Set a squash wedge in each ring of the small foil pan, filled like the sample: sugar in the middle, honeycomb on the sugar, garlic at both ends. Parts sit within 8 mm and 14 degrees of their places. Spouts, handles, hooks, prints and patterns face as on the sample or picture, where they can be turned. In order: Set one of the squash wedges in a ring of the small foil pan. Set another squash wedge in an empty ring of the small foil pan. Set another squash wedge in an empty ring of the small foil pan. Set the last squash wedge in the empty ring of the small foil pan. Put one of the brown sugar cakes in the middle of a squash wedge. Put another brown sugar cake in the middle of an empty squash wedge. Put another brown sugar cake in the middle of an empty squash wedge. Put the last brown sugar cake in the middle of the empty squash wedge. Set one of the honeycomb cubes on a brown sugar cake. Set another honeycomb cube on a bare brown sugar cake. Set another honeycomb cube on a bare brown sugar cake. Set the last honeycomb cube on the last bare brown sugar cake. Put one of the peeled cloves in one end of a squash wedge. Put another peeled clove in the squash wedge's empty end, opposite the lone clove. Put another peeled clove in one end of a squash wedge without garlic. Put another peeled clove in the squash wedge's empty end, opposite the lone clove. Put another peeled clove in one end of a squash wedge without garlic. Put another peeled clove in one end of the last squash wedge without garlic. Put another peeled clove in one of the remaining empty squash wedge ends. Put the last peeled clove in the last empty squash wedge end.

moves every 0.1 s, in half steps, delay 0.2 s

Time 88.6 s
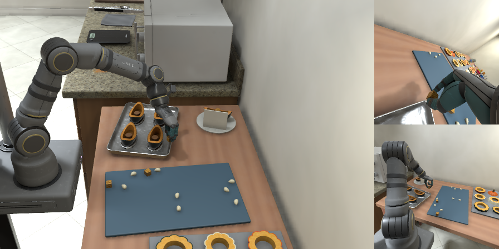C535 R495700519500600500556500417006t513526604i513551606m506537558e416621503

R445500591502458500500
R445500591500458500500
R445498591500458502500
R443500591500458502500
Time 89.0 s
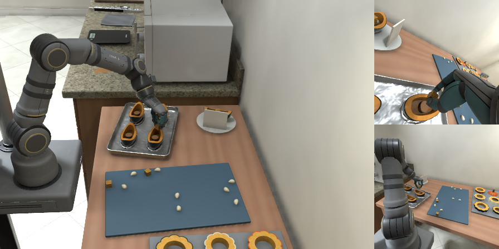C535 R484701536500600500576500435006t513526604i513551606m506537558e410619504

R445500591500458500500
R445500589502458500500
R447504589502458500500
R452512579502462502500
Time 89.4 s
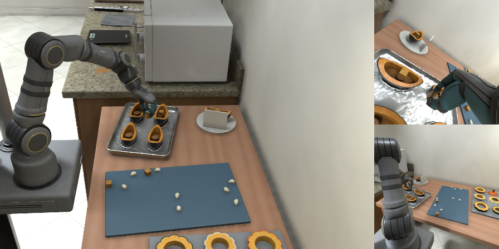C535 R474701554500600499591500458006t513526604i513551606m506537558e407619505

R461520562500468500500
R474526541500476500500
R485526521500484500500
R494524508500490502500
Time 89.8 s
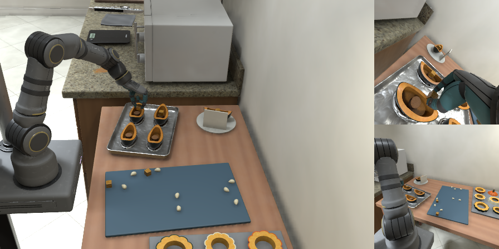C535 R464702569500600500598500481006t513526604i513551606m506537558e406620509

R500518500
R502512498502498500500
R502508498
hold
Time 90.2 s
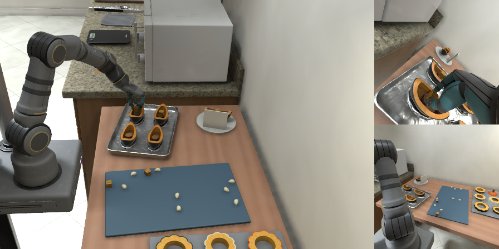C535 R462707572500600499599500489006t513526604i513551606m506537558e407621510

hold
hold
R502500496t500504500i501496499
R502502496t500501500i500499500
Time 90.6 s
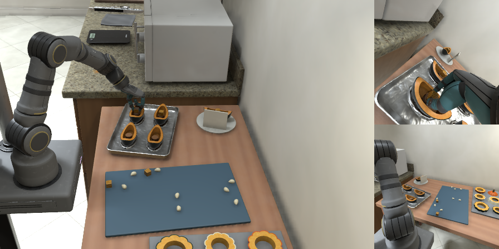C535 R462708572500600500599500490006t513526604i513551606m506537558e407621511

Rt500499500i500501500
R502500498
R502488498t500498500i500502500
R502474496500502500500t500498500i499503500
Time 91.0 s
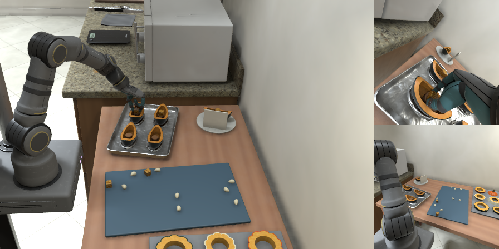C535 R462709572500600500599500489008t513524605i513552606m506537558e407621511

R497462482498510500500t500496500i499504500
R494460462496520500500t500498500i500503500m500500501
R490468432496530502500t500496500i500505500m500500502
R487478407494538502500t500498500m500499503
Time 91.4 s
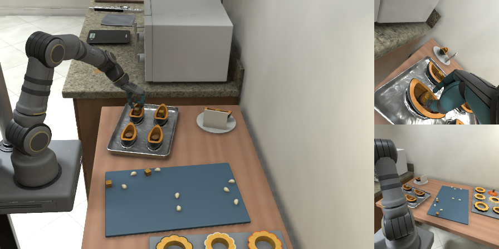C535 R462704570500600499599500486012t513522604i512555606m506537558e406620509

R484490393494542502500
R482496387492542502500m499500502
R482498387492542504500m499500502
R482500387494542504500
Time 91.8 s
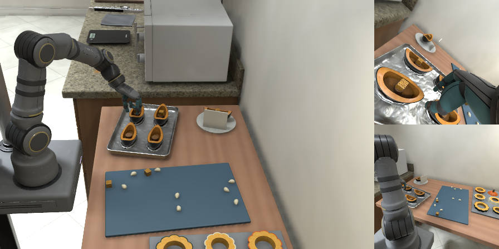C535 R460700553499600497593500463016t513519604i513559606m506536561e402617502

R484500387494542504500m500500501
R484500387494544504500
R484500387494544504500
R484500385494544504500
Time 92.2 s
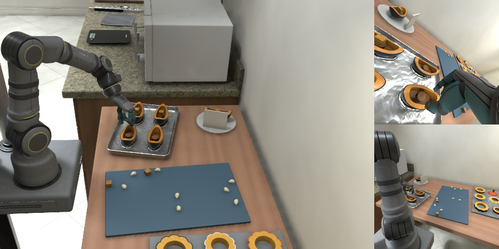C535 R456700533495600494580500440016t513519604i513560606m505536562e396615494

R484500387494542506500
R484500387494542506500
R484500387494542506500
R484500387496542506500
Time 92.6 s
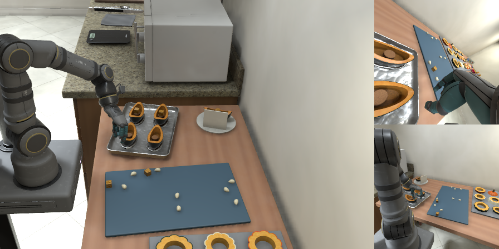C535 R453700512490599493560500420016t513519604i513560606m505536562e391614488

R482500387496542506500
R482504389496542506500
R485510403496538506500
R486516419498532506500
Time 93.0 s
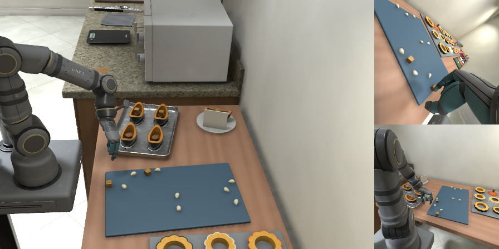C535 R449701491485599495536501407016t513519604i513560606m505536562e386614483

R489520443498522504500
R492520462498514502500
R497516480
R499510490
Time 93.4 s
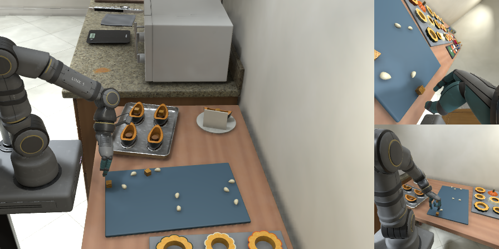C535 R447704477481598497518501402016t513519604i513560606m505536562e386614482

hold
hold
hold
hold
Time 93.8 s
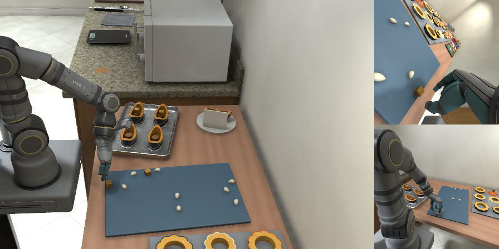C535 R446705475480598497516500401016t513519604i513560606m505536562e387614483

hold
R502500502
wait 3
R512514495500502500500
R522526493500506500500
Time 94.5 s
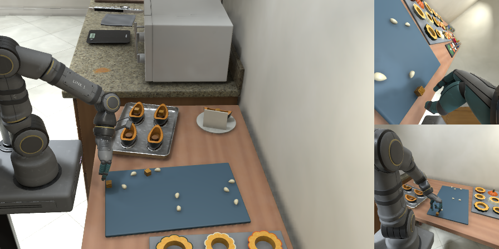C535 R446705475480598497516500401016t513519604i513560606m505536562e387614483

R526536493500508500500
R522538495500506500500t500503500i500495500
R512534497t500505500i500493500
R506524498t500505500i500493500
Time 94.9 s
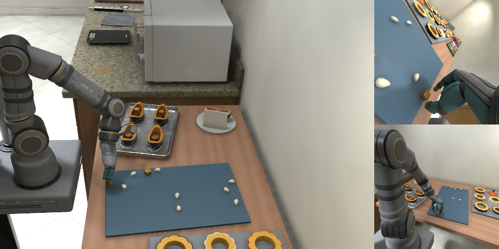C535 R450710474480598497513500401016t513519604i513560606m505536562e393614486

R502514500t500505500i501493499
Rt500504500i501493500
Rt500504500
Rt500503499i500496499
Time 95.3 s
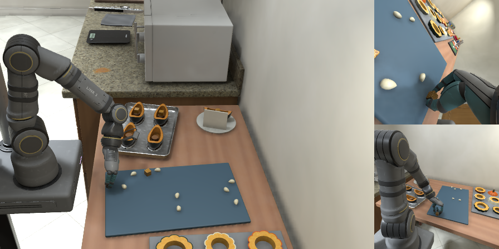C535 R451715474480598497512500401007t513524605i513552606m505536562e398614488

Rt501504499i501496498m500500498
Rm500500497
hold
Ri500496499m500500498
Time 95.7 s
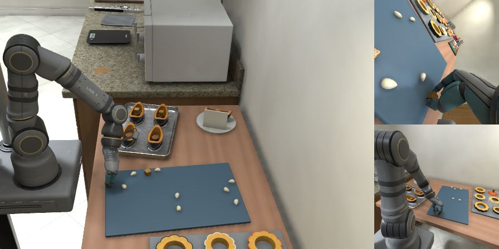C535 R451715474480598497512500401006t513525605i513551606m505536561e398614488

hold
R502498498m500500498
R502488498
R502476500
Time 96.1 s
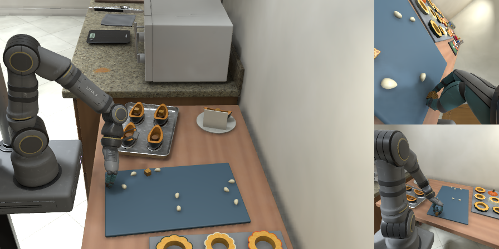C535 R450715474480598497512500401006t513525605i513551606m505536559e398614488

R500462502500492500500
R502454508500480500500
R503450524500468500500
R506450542500462500500
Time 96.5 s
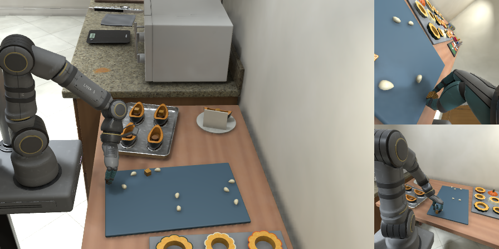C535 R451710475480598497515500401006t513525605i513551606m505536558e395614487

R509460560500458500500
R512474569500456500500
R512488575500456502500
R512496577500456502500
